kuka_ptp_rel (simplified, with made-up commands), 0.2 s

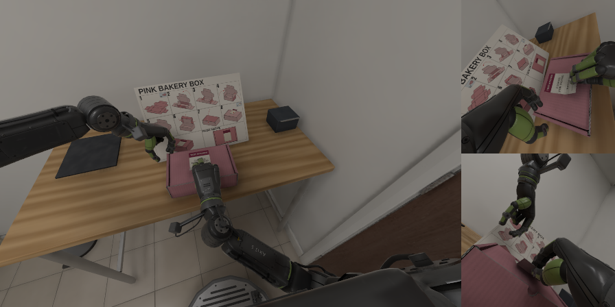R joints 5 6 -50 112 -70 -52 63, 475 7 963, 84 -1 -54, 54 7 84, 0, tips 15 41 124, 23 53 124, 7 51 126, -10 43 56, -22 42 51. L joints 97 42 -102 95 92 -49 9, 532 122 1001, -7 2 -100, -70 71 7, 35, tips 15 -22 124, 23 -72 125, 6 -71 125, -10 -40 66, -21 -39 60. Torso joints 453. Base. Head -12 47. Camera 101 -16 1422, 67 -14 -73, -21 -98 0

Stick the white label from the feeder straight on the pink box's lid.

R: PTP_REL {A1 -0.03, A2 -0.07, A3 -0.08, A4 -0.01, A5 -0.11, A6 -0.05, A7 -0.03}
L: PTP_REL {A1 -0.93, A2 -8.94, A3 0.38, A4 -6.77, A5 0.88, A6 -3.39, A7 -0.18}
L: GRIP(35.2)
